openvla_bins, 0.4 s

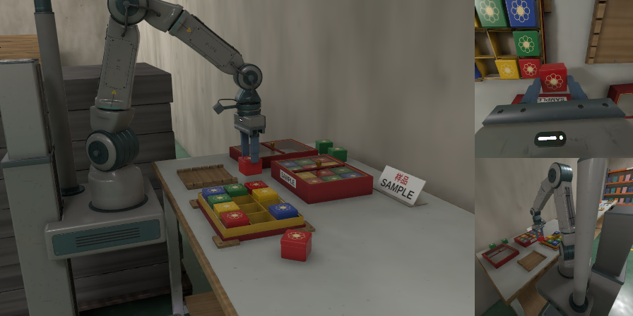R 36 -6 1267, 4 96 27, -38 -24 89, 53. Base. Camera 453, -3 -96 -27

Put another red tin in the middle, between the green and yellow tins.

115 145 59 129 138 130 110 128 128 128
